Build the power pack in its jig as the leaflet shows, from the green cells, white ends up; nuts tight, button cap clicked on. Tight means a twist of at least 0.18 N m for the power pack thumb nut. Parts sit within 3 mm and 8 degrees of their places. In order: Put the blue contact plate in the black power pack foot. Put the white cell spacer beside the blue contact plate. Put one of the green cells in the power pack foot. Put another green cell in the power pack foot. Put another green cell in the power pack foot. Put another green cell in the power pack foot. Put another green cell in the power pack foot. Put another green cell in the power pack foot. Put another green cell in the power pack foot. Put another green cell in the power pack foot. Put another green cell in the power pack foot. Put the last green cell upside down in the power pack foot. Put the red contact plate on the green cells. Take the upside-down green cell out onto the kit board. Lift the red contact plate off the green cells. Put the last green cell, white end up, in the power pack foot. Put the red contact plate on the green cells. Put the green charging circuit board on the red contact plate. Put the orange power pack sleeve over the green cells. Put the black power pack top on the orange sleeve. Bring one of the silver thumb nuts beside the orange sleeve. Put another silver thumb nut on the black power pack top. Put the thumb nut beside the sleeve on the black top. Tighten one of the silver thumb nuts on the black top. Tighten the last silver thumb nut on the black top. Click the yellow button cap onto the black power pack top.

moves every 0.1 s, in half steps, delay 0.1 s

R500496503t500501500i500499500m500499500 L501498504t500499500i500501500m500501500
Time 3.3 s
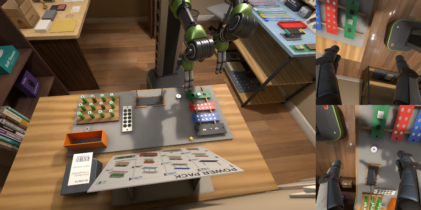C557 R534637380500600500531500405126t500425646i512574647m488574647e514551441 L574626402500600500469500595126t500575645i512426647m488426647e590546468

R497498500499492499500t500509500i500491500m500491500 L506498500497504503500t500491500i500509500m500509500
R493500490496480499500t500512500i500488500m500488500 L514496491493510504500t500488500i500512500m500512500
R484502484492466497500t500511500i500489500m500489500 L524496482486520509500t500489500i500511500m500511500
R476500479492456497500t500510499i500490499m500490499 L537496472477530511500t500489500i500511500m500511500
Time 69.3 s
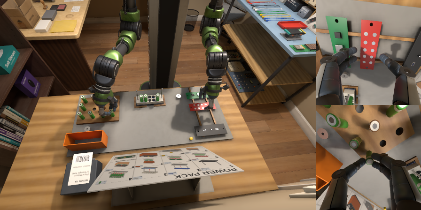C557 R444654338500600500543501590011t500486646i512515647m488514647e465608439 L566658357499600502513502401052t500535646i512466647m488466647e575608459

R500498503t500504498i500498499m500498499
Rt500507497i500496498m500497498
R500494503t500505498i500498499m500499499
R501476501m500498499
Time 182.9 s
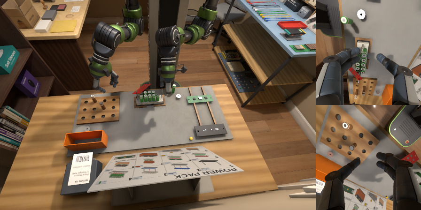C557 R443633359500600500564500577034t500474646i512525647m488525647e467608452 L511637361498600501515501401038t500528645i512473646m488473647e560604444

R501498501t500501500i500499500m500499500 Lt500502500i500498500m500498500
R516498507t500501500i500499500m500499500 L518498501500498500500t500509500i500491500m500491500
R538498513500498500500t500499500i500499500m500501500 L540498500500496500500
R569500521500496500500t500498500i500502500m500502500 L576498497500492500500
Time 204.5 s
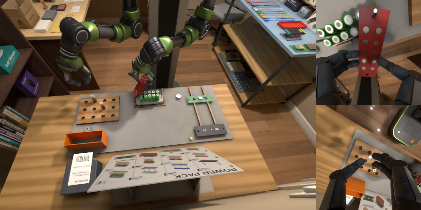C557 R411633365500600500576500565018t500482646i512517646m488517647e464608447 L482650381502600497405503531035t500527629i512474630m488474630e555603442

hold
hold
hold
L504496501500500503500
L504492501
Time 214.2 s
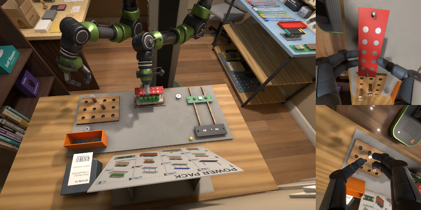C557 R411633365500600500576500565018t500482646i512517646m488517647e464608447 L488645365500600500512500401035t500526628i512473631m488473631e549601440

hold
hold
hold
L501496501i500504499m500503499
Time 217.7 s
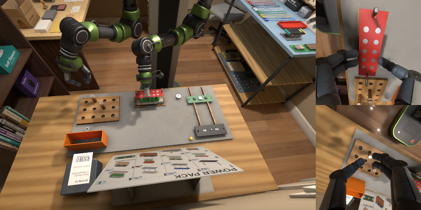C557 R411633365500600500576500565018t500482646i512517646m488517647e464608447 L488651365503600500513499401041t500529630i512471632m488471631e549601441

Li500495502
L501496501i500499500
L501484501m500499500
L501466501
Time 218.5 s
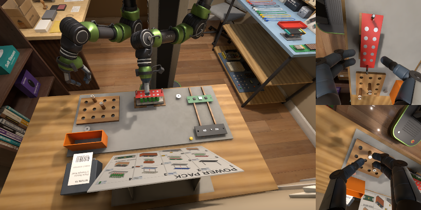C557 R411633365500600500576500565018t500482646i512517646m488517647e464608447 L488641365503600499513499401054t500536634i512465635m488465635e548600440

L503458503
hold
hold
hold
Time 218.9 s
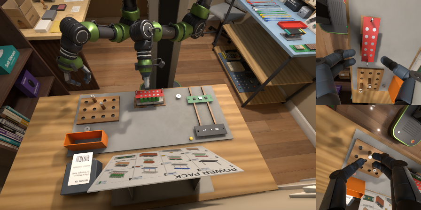C557 R411633365500600500576500565018t500482646i512517646m488517647e464608447 L488634365503600500513499401054t500536634i512465635m488465635e547600439

hold
Lt500501500
Lt500506505i500495505m500495504
Lt500518511i500483511m500483510
Lt500530512i500473512m500473512
Lt500531507i500469507m500469507
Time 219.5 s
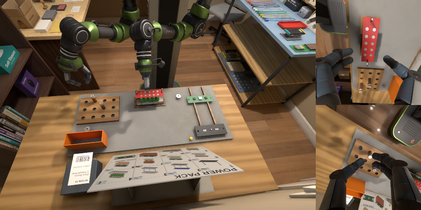C557 R411633365500600500576500565018t500482646i512517646m488517647e464608447 L488634365503600500513499401077t500547642i512454643m488454642e547600439

Lt500520502i500481502m500481502
Lt500511499i500488499m500489499
Lm500496500
Lm500497500
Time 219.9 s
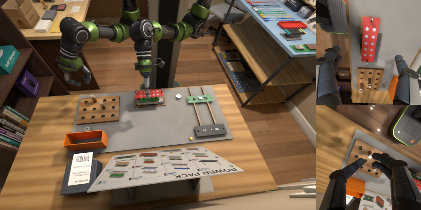C557 R411633365500600500576500565018t500482646i512517646m488517647e464608447 L488634365503600500513499401126t500574646i512427647m488428646e547600439

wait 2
L504498501
L521500501
L544500504
L581502507
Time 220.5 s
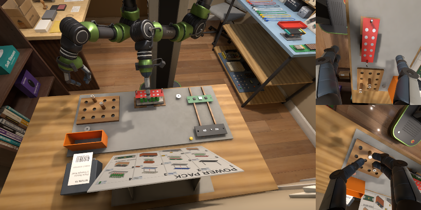C557 R411633365500600500576500565018t500482646i512517646m488517647e464608447 L489634365503600500513499401126t500576645i512426646m488426647e547600439

L609502510501500501500
L629504509
L637504509t500495500i500505500m500504500
L640504509501500501500t500487500i500513500m500512500
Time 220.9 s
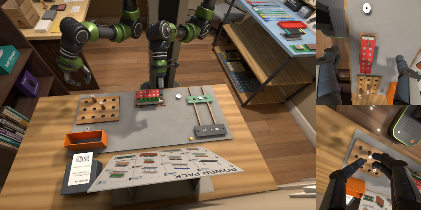C557 R411633365500600500576500565018t500482646i512517646m488517647e464608447 L507634366502600500513500401126t500575645i512426646m488426647e557604444

L641504511t500488500i500513500m500512500
L641504511501500501500t500489500i500512500m500511500
L641504511t500489500i500512500m500511500
L641504511t500488500i500512500m500511500
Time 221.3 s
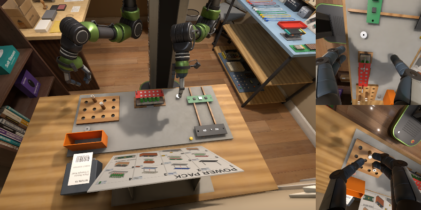C557 R411633365501600500576500565018t500482646i512517646m488517647e464608447 L530635367501600501513501401103t500561646i512441647m488440647e568607453

L640508509499500501500t500489500i500512500m500511500
L634524509t500489500i500512500m500511500
L626544509501500501500t500488500i500512500m500511500
L602574508t500489500i500512500m500511500
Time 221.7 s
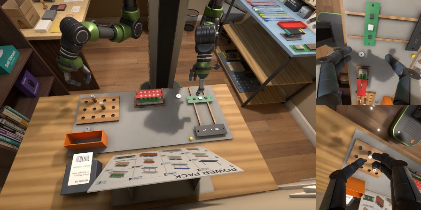C557 R411633365500600500576500565018t500482646i512517646m488517647e464608447 L552638369500600501512501401075t500547646i512456647m488454647e575608463

L574594505500500500500t500490500i500505500m500511500
L542596506t500495500i500505500m500505500
L520580506t500499500i500501500m500500499
L508550503t500496499i500505499m500502499
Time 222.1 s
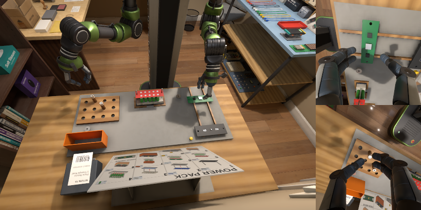C557 R411633365500600500576500565018t500482646i512517646m488517647e464608447 L564652369499600502512502401055t500537646i512464647m488464647e577608470

L501526501t500499500i500501500m500501500
Lt500496499i500502500m500503500
L500504503t500501500i500499500
Lt500501500m500501500
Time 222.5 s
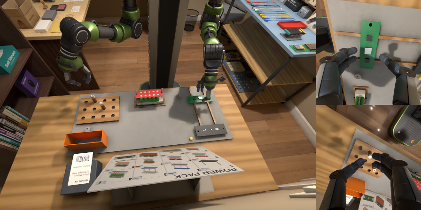C557 R411633365500600500576500565018t500482646i512517646m488517647e464608447 L564657369499600501512501401051t500534645i512466646m488465646e577608471

Lt500501500
hold
hold
L500512503
L500526503500502500500
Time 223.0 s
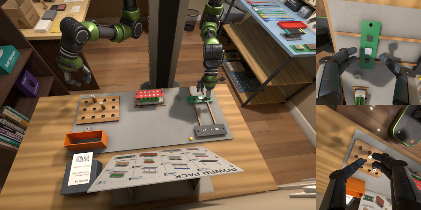C557 R411633365500600500576500565018t500482646i512517646m488517647e464608447 L564657370500600501512501401052t500535645i512466646m488466646e577608471

L500538503
L500538503
L500532503
L500522503
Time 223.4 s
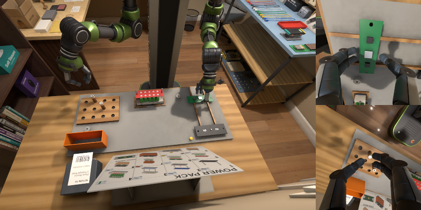C557 R411633365500600500576500565018t500482646i512517646m488517647e464608447 L564662370500600501512501401052t500535645i512466646m488466646e577608472

L500514503
L501508501
hold
hold
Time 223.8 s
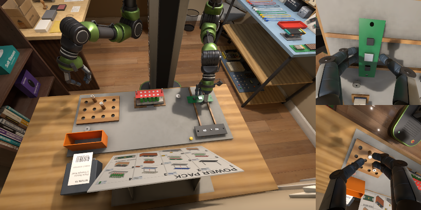C557 R411633365500600500576500565018t500482646i512517646m488517647e464608447 L564666370500600501512501401052t500535645i512466646m488466646e577608472

hold
Lt500495500i500505500m500505500
hold
Lm500505500
Lt500500501i500500501m500501500
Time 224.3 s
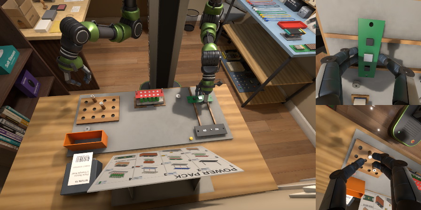C557 R411633365500600500576500565018t500482646i512517646m488517647e464608447 L564666370500600501512501401045t500532645i512469646m488469647e577608472

Lt500497500i500502500m500502500
Lt500495499i500503499m500503499
hold
Lt500494498i500505499m500505499
Lt500495499
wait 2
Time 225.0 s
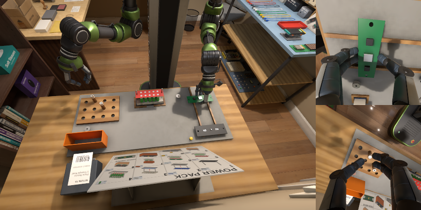C557 R411633365500600500576500565018t500482646i512517646m488517647e464608447 L564666370500600501512501401044t500530645i512469646m488470646e577608472

L500478503
L500452503
L499414501
L492386500
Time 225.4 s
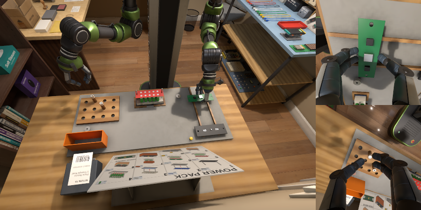C557 R411633365500600500576500565018t500482646i512517646m488517647e464608447 L564661370500600501512501401044t500531645i512470646m488470646e577608472

L467374499
L438382497503500500500
L405412496
L380444493
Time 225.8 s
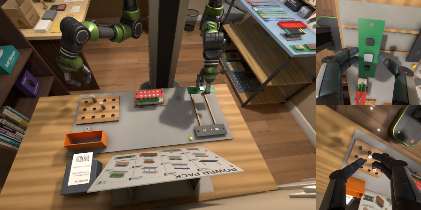C557 R411633365500600500576500565018t500482646i512517646m488517647e464608447 L558642369500600501512501401044t500531645i512470646m488470646e577608468

L363472493
L354486493
L353494492
L354496493500498503500
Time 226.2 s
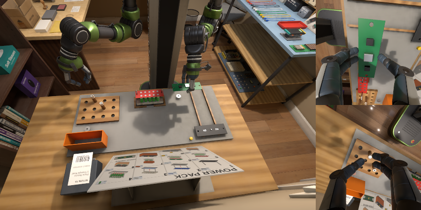C557 R411633365500600500576500565018t500482646i512517646m488517647e464608447 L536637368500600502512502401044t500531645i512470646m488470646e573608458

L354498493
L354496493
L354496493
L360496493
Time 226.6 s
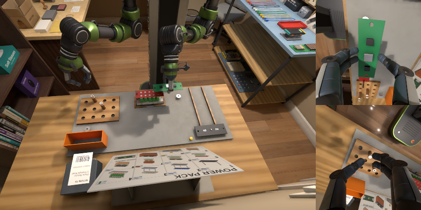C557 R411633365500600500576500565018t500482646i512517646m488517647e464608447 L512637366500600502513502401044t500531645i512470646m488470646e563606448

L383502496
L414506499
L452508500
hold
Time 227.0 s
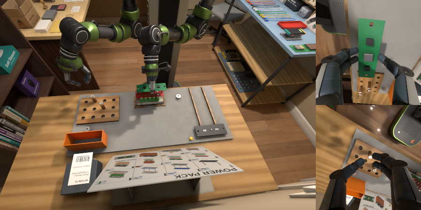C557 R411633365500600500576500565018t500482646i512517646m488517647e464608447 L493638365500600502513502401044t500531645i512470646m488470646e552602441

L496504501
hold
hold
hold
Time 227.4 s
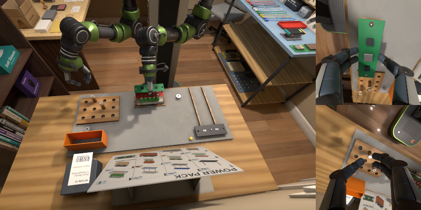C557 R411633365500600500576500565018t500482646i512517646m488517647e464608447 L491639365499600502513502401044t500531645i512470646m488470646e550601440

L501502501
L503506503
L503508503500502500500
L501508504
L500506503
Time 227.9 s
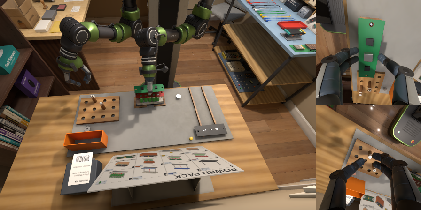C557 R411633365500600500576500565018t500482646i512517646m488517647e464608447 L491640365499600502512502401044t500531645i512470646m488470646e550601440

hold
hold
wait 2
L504500501
L504502501
